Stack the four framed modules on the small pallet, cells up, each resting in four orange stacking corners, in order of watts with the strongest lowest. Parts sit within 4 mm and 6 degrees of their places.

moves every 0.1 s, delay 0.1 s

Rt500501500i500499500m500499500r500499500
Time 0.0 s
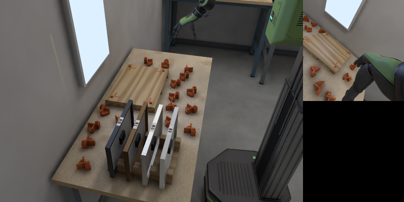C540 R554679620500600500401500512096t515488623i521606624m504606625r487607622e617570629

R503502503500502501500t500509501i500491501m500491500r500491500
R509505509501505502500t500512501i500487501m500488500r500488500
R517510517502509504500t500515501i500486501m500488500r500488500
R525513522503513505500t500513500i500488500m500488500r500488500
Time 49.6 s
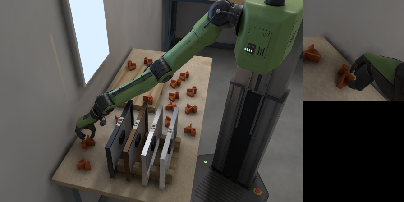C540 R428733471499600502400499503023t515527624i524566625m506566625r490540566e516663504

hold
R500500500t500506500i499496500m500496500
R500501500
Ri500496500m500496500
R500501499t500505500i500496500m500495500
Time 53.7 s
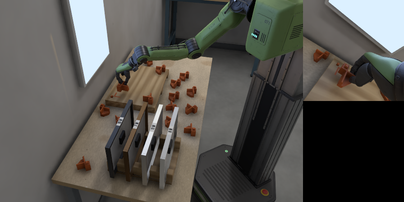C540 R468714555500600505407498537002t515539624i523556625m507556625r490544555e561671569

R498500498 B496500490
R498500498
hold
hold
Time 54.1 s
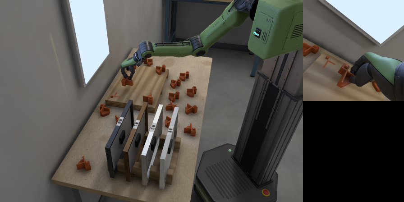C540 R472714564500600504409498541002t515539624i523556625m507556625r490544555e566671573

hold
hold
hold
hold
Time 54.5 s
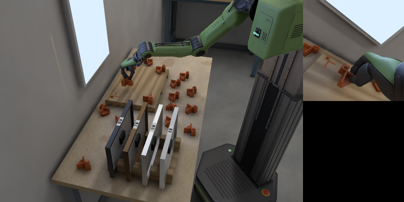C540 R472713563500600505409498541002t515539624i523556625m507556625r490544555e566671573

R494498495500499500500
R487496491499497500500
R481497484499495500500
R476499479499493499500
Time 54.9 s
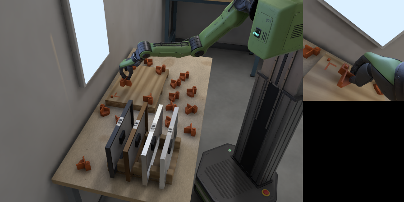C540 R469713562500600504408499539002t515539624i523556625m507556625r490544555e563670571

R474497477499492499500t502519493i499491497m498490495
R474494478499493500500
R478494482499494500500
R484496488499496500500
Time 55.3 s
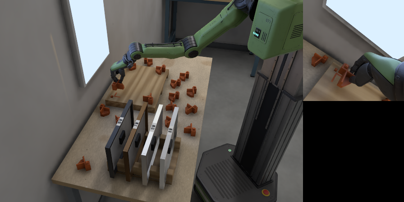C540 R458712552501600502404501529002t515539624i524556625m506556625r490544555e554665561

R492498494
R498500498500499501500
hold
hold
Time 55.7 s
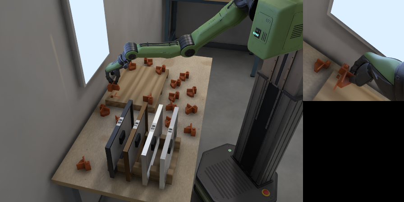C540 R454711549501600502403501525002t515539624i524556625m506556625r490544555e550662557

hold
R502509503500500501500
R503519505499500502500
R503523504
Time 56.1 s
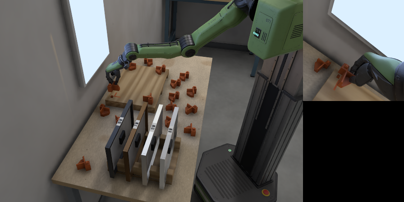C540 R454712549500600502403500524002t515539624i524556625m506556625r490544555e551663558

R502520502
R501515500499500500500
R499509499
R499506499
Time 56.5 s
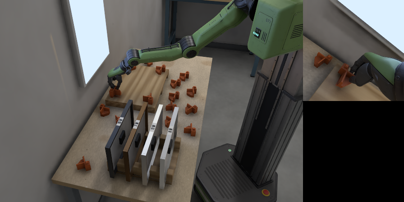C540 R455721550499600501403499524002t515539624i524556625m506556625r490544555e552664557

R499506499
hold
R500500499500500500500
hold
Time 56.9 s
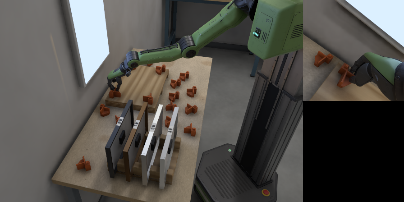C540 R454723550499600500403499524002t515539624i524556625m506556625r490544555e551663556

R500500500
Rt501514495i498493497m500493497
Rt500505498i499498499m500498499
R500499500t500499500i500501500m500501500
R500498500t500498500i500502500m500502500
R500497500t500497500i500503500m500503500
R500490500t500496500i500504500m500504500
